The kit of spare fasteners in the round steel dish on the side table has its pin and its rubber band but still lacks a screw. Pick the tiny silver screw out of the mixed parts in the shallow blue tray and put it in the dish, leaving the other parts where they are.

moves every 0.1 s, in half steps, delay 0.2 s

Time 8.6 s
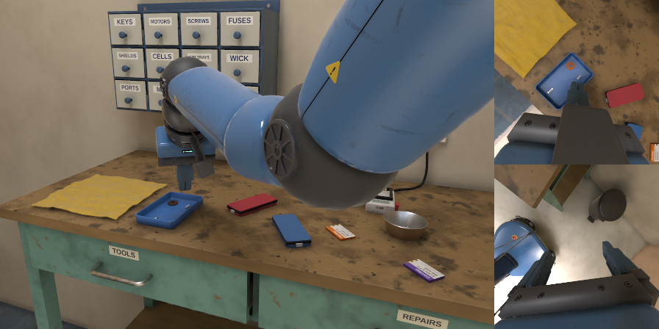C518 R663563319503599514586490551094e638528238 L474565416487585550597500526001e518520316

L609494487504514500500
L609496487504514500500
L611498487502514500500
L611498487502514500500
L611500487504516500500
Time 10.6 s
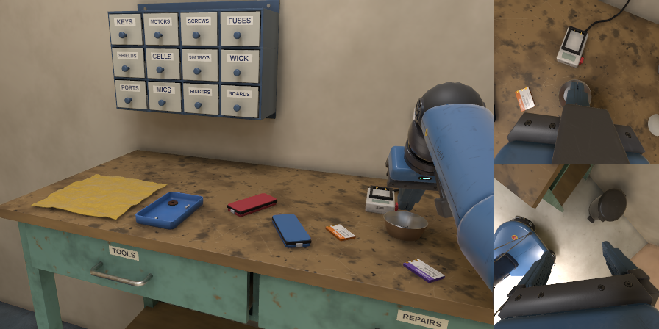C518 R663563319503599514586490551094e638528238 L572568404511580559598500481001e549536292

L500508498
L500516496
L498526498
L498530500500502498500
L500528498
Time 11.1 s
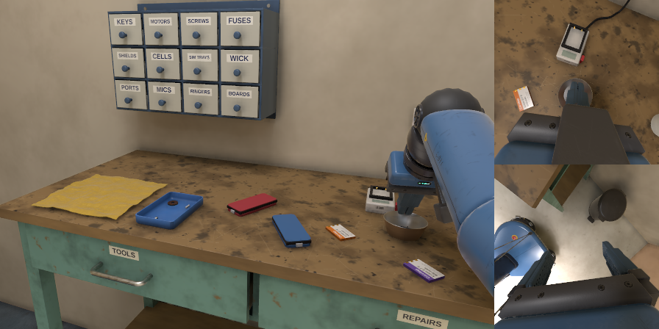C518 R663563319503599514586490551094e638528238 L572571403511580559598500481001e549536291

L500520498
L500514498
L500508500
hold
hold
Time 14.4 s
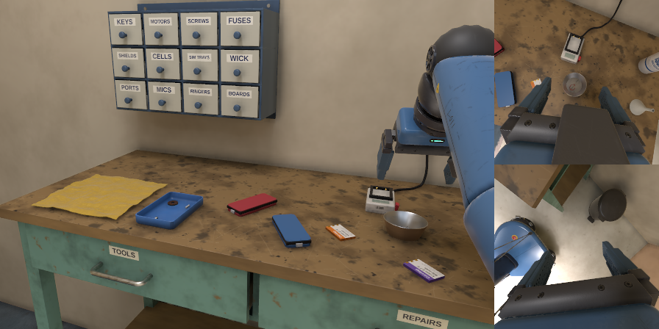C518 R663563319503599514586490551094e638528238 L570552396512580559598499481094e549536289

hold
hold
hold
hold
hold
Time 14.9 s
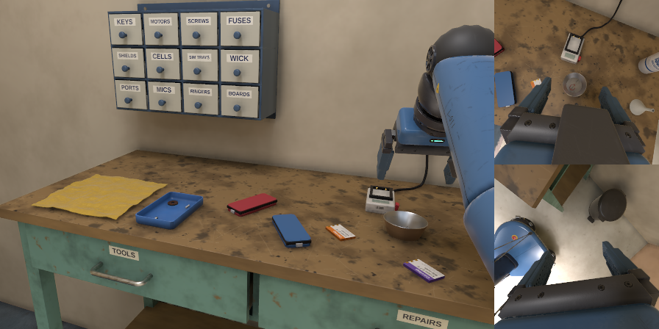C518 R663563319503599514586490551094e638528238 L570552396512580559598499481094e549536289

done
